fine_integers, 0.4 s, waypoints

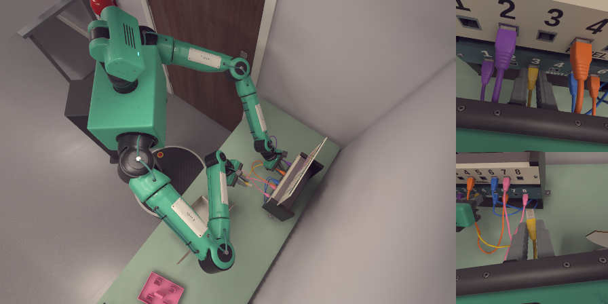R 470 -247 244, 63 -30 -71, -44 -90 -1, 12. L 688 -164 104, 55 -47 -70, -65 -76 0, 13. Base. Camera 327 -528 1396, 6 35 -93, 100 -6 4
47021,-24664,24383,26924,-6325,11087,1240,68804,-16445,10356,25019,-9213,10583,1260,0,0,0

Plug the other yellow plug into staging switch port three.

47021,-24643,24382,26920,-6318,11088,43,68723,-16322,10325,25012,-9056,10624,2761,-34,27,8
